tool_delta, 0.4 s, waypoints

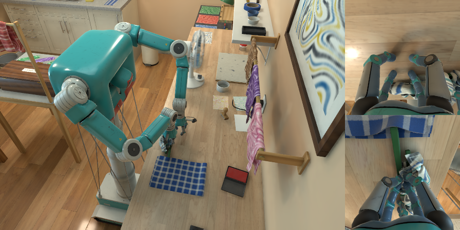R -22 1065 899, 0 100 0, -54 0 84, 1, tips 0 -6 124, 9 0 125, 0 8 124, -9 0 126. L 35 1089 1011, 0 100 0, 52 0 -85, 40, tips 0 26 123, 27 0 123, 0 -27 123, -26 0 123. Base. Camera 2011, 0 69 73, 100 1 0

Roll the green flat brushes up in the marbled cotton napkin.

R500500501500500500499t500497498i498500495m500499497r503500495 L500500492500500500499t500500500i500500500m500500500r500500500 B500500500
